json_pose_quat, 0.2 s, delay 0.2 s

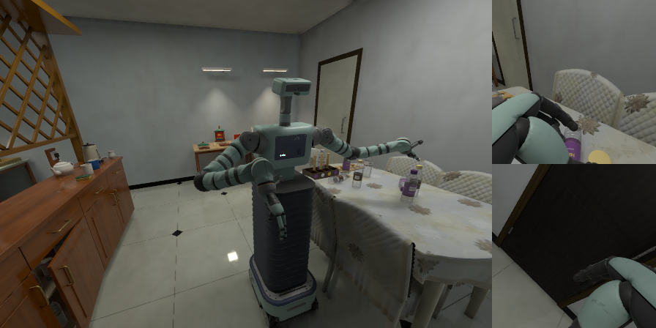R 467 -275 278, -1 0 -100, 100 0 -1, 81, tips 13 -10 103, 18 89 104, 3 90 105. L 154 917 277, 41 59 -70, 82 -57 0, 29, tips 13 -11 104, 13 -68 105, 6 -37 62. Base. Camera 932 -512 675, -91 27 -31, 30 95 -4
{"right": {"position": [0.467, -0.275, 0.278], "rotation": [0.002, -0.708, -0.706, 0.002], "gripper": 0.081, "thumb": [0.013, -0.010, 0.103], "index": [0.018, 0.089, 0.104], "middle": [0.003, 0.090, 0.105]}, "left": {"position": [0.154, 0.917, 0.277], "rotation": [0.180, -0.816, -0.428, -0.344], "gripper": 0.029, "thumb": [0.013, -0.011, 0.104], "index": [0.013, -0.068, 0.105], "middle": [0.006, -0.037, 0.062]}, "base": [0.000, 0.000, 0.000]}

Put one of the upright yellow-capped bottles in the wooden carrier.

{"left": {"position": [0.160, 0.925, 0.251], "middle": [0.006, -0.037, 0.061]}}
